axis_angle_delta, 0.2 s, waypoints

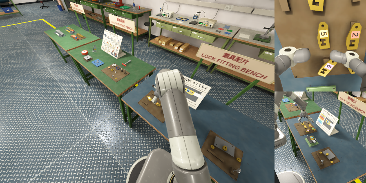R 597 308 84, -1 -1 -100, 92 -39 -1, 34, tips 0 -30 158, 30 124 157, 0 27 160, -30 125 157. Base. Camera 6 196 901, 55 33 -77, 51 -86 0

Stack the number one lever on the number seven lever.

position: 1.5 5.5 -0.8; rotation: 0.15 -0.27 -0.95 1.6; gripper: 3.4; thumb: 0.0 -0.1 0.0; index: 0.0 0.0 0.0; middle: 0.0 0.0 0.0
base: 0.0 0.0 0.0
